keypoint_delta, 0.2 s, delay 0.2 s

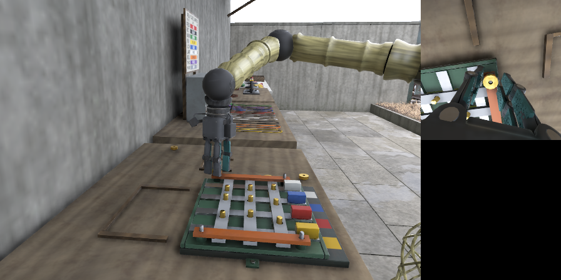R 21 304 836, -1 100 0, 53 0 85, 38. Base. Camera 373, 0 26 97, 100 -1 0

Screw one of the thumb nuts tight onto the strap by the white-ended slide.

R500500500547500492455500506 B500500500
